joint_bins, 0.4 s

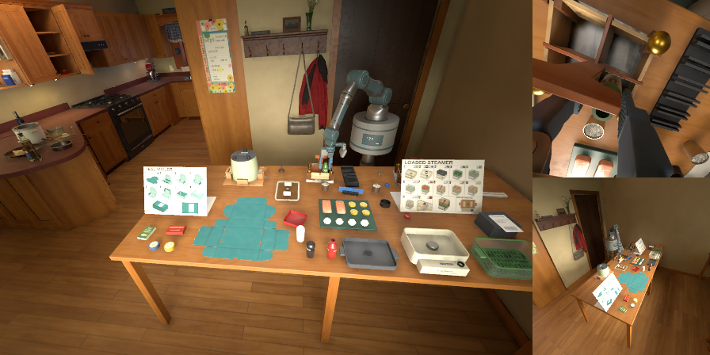R joints 26 58 89 0 33 -44, 570 -264 880, -1 1 -100, -30 95 1, 47. Torso joints 318. Base. Camera 2005 -75 1730, -76 -36 -55, -39 92 -7

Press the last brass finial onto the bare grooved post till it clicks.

127 108 136 128 139 129 134 128 128 128 128
